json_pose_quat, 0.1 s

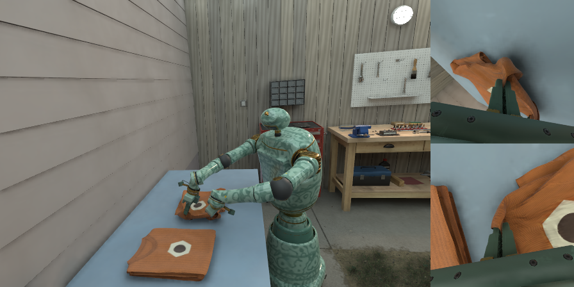R 698 -14 58, 35 -13 -93, -58 -81 -11, 4. L 558 59 67, -12 -69 -72, 86 28 -42, 2. Base. Camera 887 1089 723, -32 -91 -25, -93 35 -7
{"right": {"position": [0.698, -0.014, 0.058], "rotation": [0.006, 0.931, -0.312, 0.188], "gripper": 0.004}, "left": {"position": [0.558, 0.059, 0.067], "rotation": [0.138, 0.485, 0.789, -0.351], "gripper": 0.002}, "base": [0.000, 0.000, 0.000]}

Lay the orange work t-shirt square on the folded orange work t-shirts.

{"right": {"position": [0.702, -0.009, 0.048], "rotation": [0.002, 0.932, -0.309, 0.190]}, "left": {"position": [0.559, 0.064, 0.061], "rotation": [0.137, 0.484, 0.790, -0.351], "gripper": 0.000}}
